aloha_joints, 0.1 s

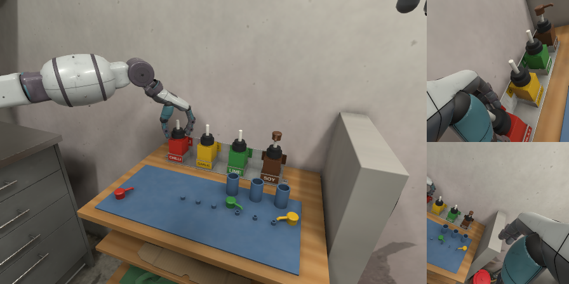R joints 130 70 -52 122 -88 108 -130, 520 -331 509, 0 0 -100, 100 0 0, 119, tips 21 -14 152, 30 130 154, 6 130 155. L joints 105 42 -76 79 79 -59 3, 905 204 120, -1 1 -100, -84 54 1, 56, tips 21 -20 153, 30 -96 154, 6 -97 155. Torso joints 451. Camera 255 -270 472, 80 40 -44, 46 -89 2
[1.834, 0.738, -1.323, 1.376, 1.380, -1.026, 0.048, 0.47, 0.021, -0.020, 0.153, 0.030, -0.096, 0.154, 0.006, -0.097, 0.155, 2.276, 1.216, -0.911, 2.128, -1.533, 1.884, -2.267, 1.00, 0.021, -0.014, 0.152, 0.030, 0.130, 0.154, 0.006, 0.130, 0.155, 0.451]

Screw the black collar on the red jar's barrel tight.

[1.841, 0.743, -1.349, 1.469, 1.114, -1.086, 0.529, 0.47, 0.021, -0.020, 0.153, 0.030, -0.096, 0.154, 0.006, -0.097, 0.155, 2.277, 1.216, -0.911, 2.128, -1.534, 1.885, -2.268, 1.00, 0.021, -0.014, 0.152, 0.030, 0.130, 0.154, 0.006, 0.130, 0.155, 0.451]
